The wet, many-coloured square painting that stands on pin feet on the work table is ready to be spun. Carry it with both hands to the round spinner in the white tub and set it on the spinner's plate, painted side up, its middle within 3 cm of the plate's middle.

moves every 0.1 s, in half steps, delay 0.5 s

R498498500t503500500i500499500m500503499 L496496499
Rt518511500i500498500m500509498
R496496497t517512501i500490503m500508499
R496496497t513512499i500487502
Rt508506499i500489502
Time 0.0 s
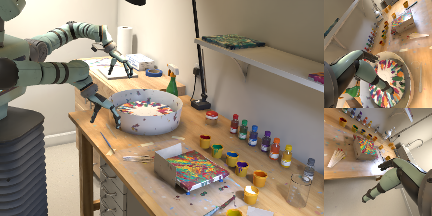C522 R454646568500600500597500474081t513490603i518589604m503590605e388587513 L456636680500600500403500525081t513510603i518411604m503410605e388601745

Rt506503499
Ri500495500
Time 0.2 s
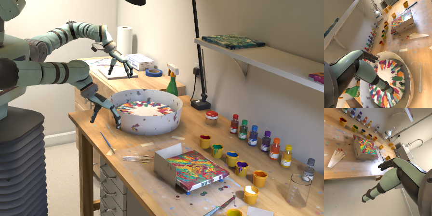C522 R454646568500600500597500474081t518492604i518587605m503593604e389588514 L455636680500600500403500526081t513510603i518411604m503410605e388600745

Rt503501499
Rt503501499i500496499
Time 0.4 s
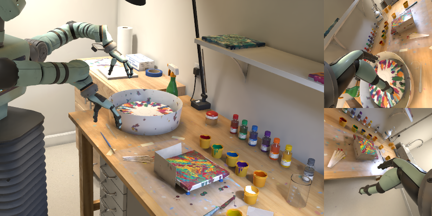C522 R454646568500600500597500474076t529501604i518580607m503598604e388587513 L456636680500600500403500525081t513510603i518411604m503410605e388601745

Rt503500499i500496499
Rt503500499i500496499
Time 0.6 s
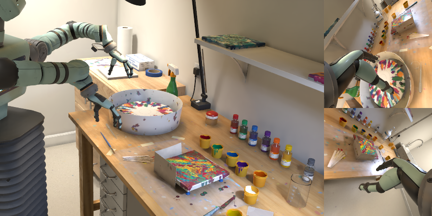C522 R454646568500600500597500474071t533503603i518575607m503598604e388587513 L455636680500600500403500525081t513510603i518411604m503410605e388601745

Rt503500499i500496499
Rt503500499
Rt503500500
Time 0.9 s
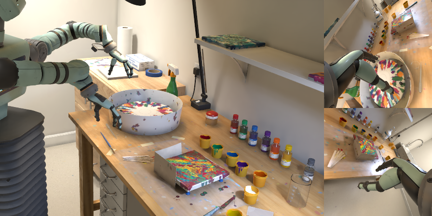C522 R454646568500600500597500474068t536504603i518571607m503598604e388587513 L455636680500600500403500525081t513510603i518411604m503410605e388601745

Rt503500499
Rt503500499
R494494497t504500499
Rt505500499
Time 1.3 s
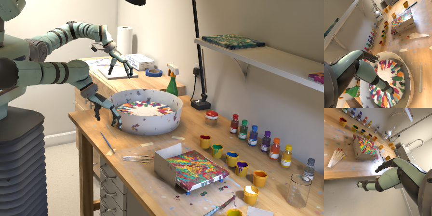C522 R454646568500600500597500474065t541504601i518565605m503598604e388587513 L455636680500600500403500525081t513510603i518411604m503410605e388601745

Rt506500498
Rt507501497
Rt508501496
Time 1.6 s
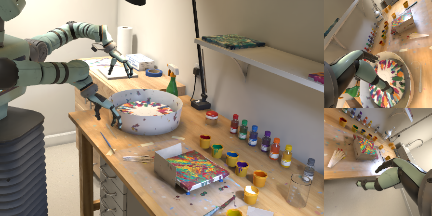C522 R454646568500600500597500474065t542504601i518565605m503598604e388587513 L455636680500600500403500525081t513510603i518411604m503410605e388601745

Rt508501496
Rt509501496
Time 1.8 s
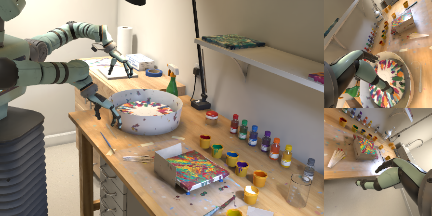C522 R454646567500600500597500474065t545504600i518565605m503598604e388587513 L456636680500600500403500525081t513510603i518411604m503410605e388601745

R498496500t508501496e502506500 L496494499e502508500
Rt508502495e502508498 Le504516499
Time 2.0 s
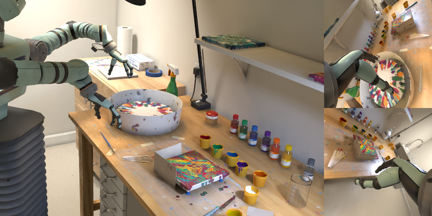C522 R454646567500600500597500474065t549504599i518565605m503598604e388587513 L455636680500600500403500525081t513510603i518411604m503410605e388601745

R496496497t508502495 Le506522499
Rt508502494e503512496 Le509524497
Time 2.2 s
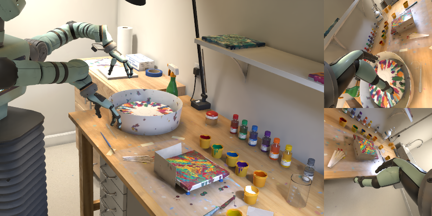C522 R454646567500600500597500474064t554505597i518565605m503598604e388587513 L455636680500600500403500525081t513510603i518411604m503410605e388601745

R498492500t508502494e503516496 L496492499e509528497
Rt508502494e505520495 Le511532498
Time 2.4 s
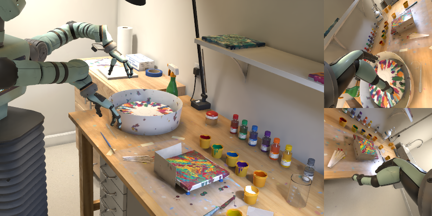C522 R454646568500600500597500474064t559506594i518565605m503598604e388587513 L455636680500600500403500526081t513510603i518411604m503410605e388601745

Rt507502494e505520495 Le515536497
Rt507503493e505520495 Le515536495
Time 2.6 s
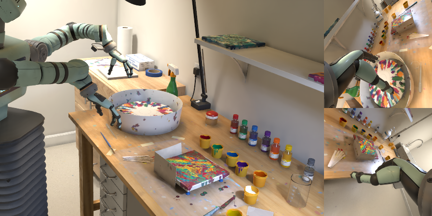C522 R454646568500600500597500474062t564507591i518565605m503598604e388588513 L455636680500600500403500526081t513510603i518411604m503410605e388604745

R496496499t507503493e507526495 Le517538493
Rt507503493e507528495 Le522538492
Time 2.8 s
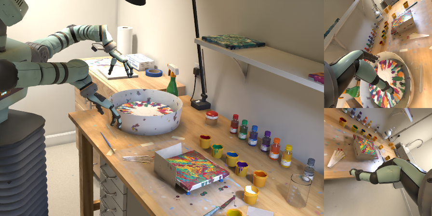C522 R454646567500600500597500474061t568508589i518565605m503598604e388589512 L456636680500600500403500526081t513510603i518411604m503410605e389606745

Rt506503493e507528495 Le522538492
Rt506504492e507528495 L496494499e522536492
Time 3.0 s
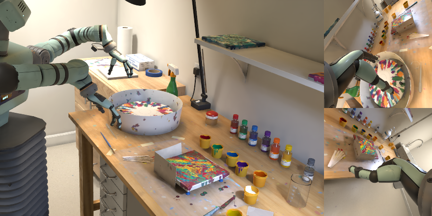C522 R454646568500600500597500474060t574509584i518565605m503598604e389592511 L455635680500600500403500525081t513510603i518411604m503410605e391612744

Rt507505488e509530495 Le524536490
Rt508506487e509530497 Le524532490
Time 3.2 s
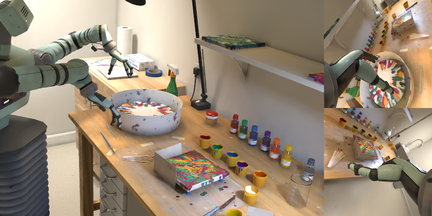C522 R454646568500600500597500474058t579511580i518565605m503598604e390595511 L455635680500600500403500525081t513510603i518411604m503410605e393617744

Rt507506487e509532497 Le522530488
Rt506506488e511534498 Le526532488
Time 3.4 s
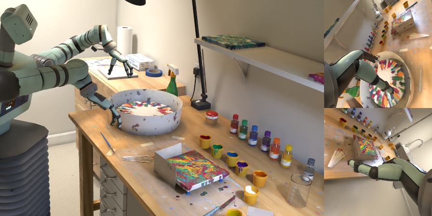C522 R454646568500600500597500475056t583513575i518565605m503598604e390598510 L455635680500600500403500526081t513510603i518411604m503410605e395622743

Re510532500 Le526530488
R496496499e510530500 Le522526488
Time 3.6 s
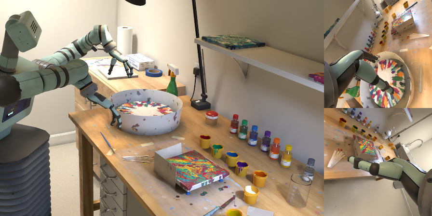C522 R454646568500600500597500474054t587515570i518565605m503598604e391601510 L455635680500600500403500526081t513510603i518411604m503410605e398626742

R496498499t500501498e510530500 L496498499e521524487
Re510526502 Le520520489
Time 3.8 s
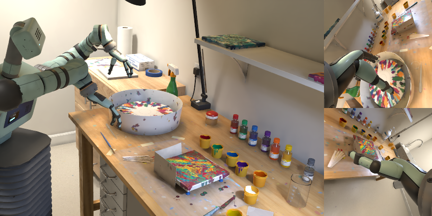C522 R454645568500600500597500474050t592519561i518565605m503598604e392604509 L455635680500600500403500526081t513510603i518411604m503410605e400630741

R498498498e508522501 L496498497e518516491
Re508518501 L496498497e514512492
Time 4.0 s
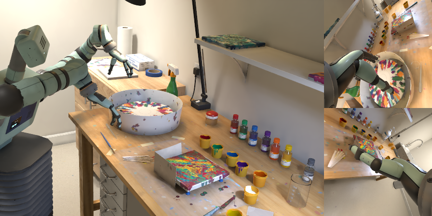C522 R454645568500600500597500475046t596523554i518565605m503598604e392608509 L455635680500600500403500526081t513510603i518411604m503410605e403634739

R498500500t501501498e508518501 L498500500e511510494
R498502500e508514501 L498500500e507508495
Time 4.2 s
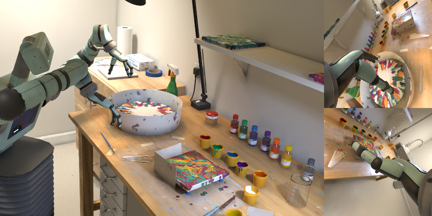C522 R454646568500600500597500474045t597524552i518565605m503598604e393611509 L455635680500600499403500526081t513510603i518411604m503410605e405637738

Rt501502498
R498498498
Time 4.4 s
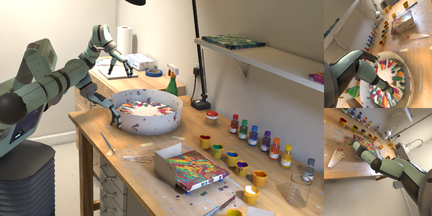C522 R454646568500600500597500474045t596524551i518565605m503598604e394612509 L455635680500600500403500526081t513510603i518411604m503410605e406638737

Rt500501499
hold
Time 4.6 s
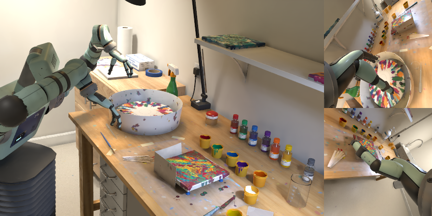C522 R454645567500600500597500474045t596524551i518565605m503598604e394615509 L455635680500600500403500526081t513510603i518411604m503410605e408640736

hold
L498498498
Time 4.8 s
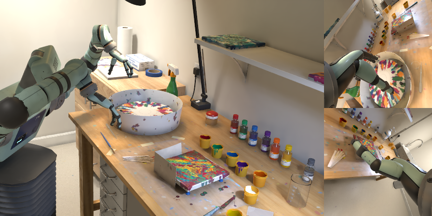C522 R454646568500600500597500474044t597525549i518565605m503598604e394615509 L456636680500600500403500526081t513510603i518411604m503410605e409641736

E500491
E502467
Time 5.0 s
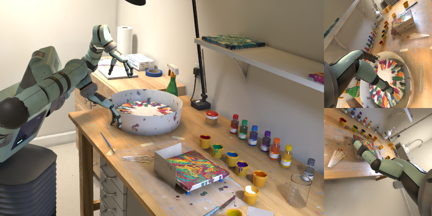C522 R454645568500600500597500474043t597526549i518565605m503598604e394615509 L455635680500600500403500526081t513510603i518411604m503410605e409641736

E504435
E505409
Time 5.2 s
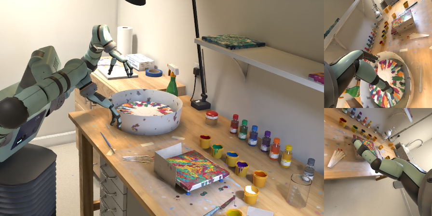C522 R454646567500600500597500474043t597526548i518565605m503598604e394615509 L455636680500600500403500526081t513510603i518411604m503410605e409641736

E506399
E505409
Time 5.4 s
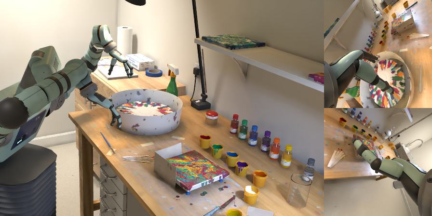C522 R454646567500600500597500474043t597526548i518565605m503598604e394615509 L456636680500600500403500526081t513510603i518411604m503410605e409641736

E503438
hold
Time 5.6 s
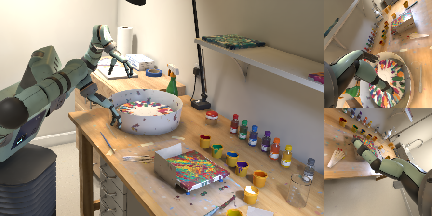C522 R454646567500600500597500474043t597526548i518565605m503598604e394615509 L455636680500600500403500526081t513510603i518411604m503410605e409641736

hold
hold
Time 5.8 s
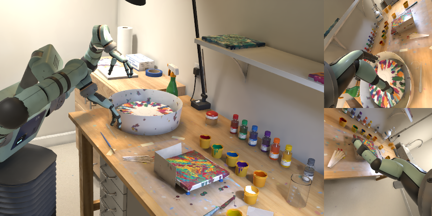C522 R454646567500600500597500474043t597526548i518565605m503598604e394615509 L455636680500600500403500526081t513510603i518411604m503410605e409641736

hold
hold
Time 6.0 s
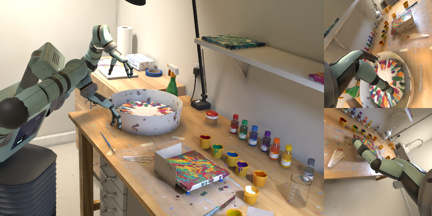C522 R454646567500600500597500474043t597526548i518565605m503598604e394615509 L456636680500600500403500526081t513510603i518411604m503410605e409641736

hold
Ri500497500m500506498
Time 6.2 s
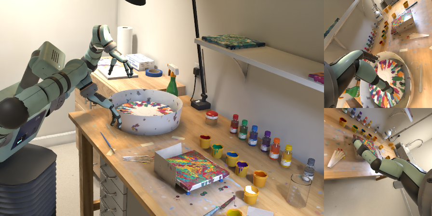C522 R454646567500600500597500474043t597526548i518565605m503598604e394615509 L455636680500600500403500526081t513510603i518411604m503410605e409641736

Ri500496500m500507498
hold
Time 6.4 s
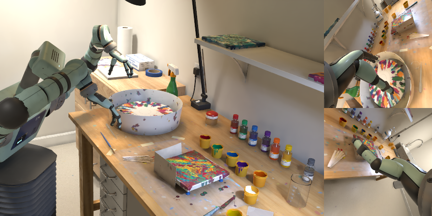C522 R454646567500600500597500474043t597526548i518565605m503598604e394615509 L456636680500600500403500526081t513510603i518411604m503410605e409641736

hold
hold
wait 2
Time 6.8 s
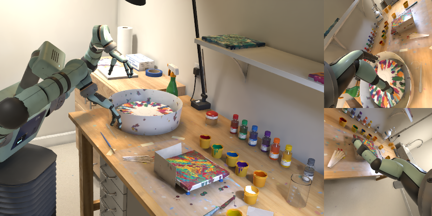C522 R454646567500600500597500474044t597526548i518563605m503603603e394615509 L456636680500600500403500526081t513510603i518411604m503410605e409641736

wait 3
L500498500498500500500
L504500501496498501500
L510502502493496503500
L516504503489496504500e510512500
L520508502485496505500e514520501
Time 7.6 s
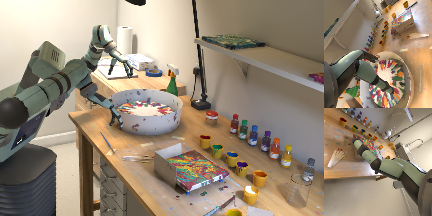C522 R454646567500600500597500474044t597526548i518561605m503605602e394615509 L456636680500600500403500526081t513510603i518411604m503410605e409641736

L526510501482496507500e514520501
L533514499480494508500e516520499
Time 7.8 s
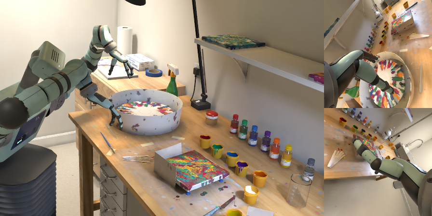C522 R454646567500600500597500474044t597526548i518561605m503605602e394615509 L456636680499600498403500525081t513510603i518411604m503410605e409641736

L538516494478494508500e521522496
L543518489478496508500e528526494
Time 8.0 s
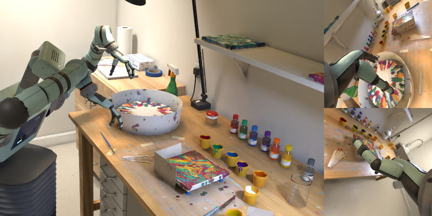C522 R454646567500600500597500474045t597526548i518561605m503605602e394615509 L458637680498600494403499523081t513510603i518411604m503410605e410642736

L551520482478496510500e533524490
L554520474478498510500e538518485
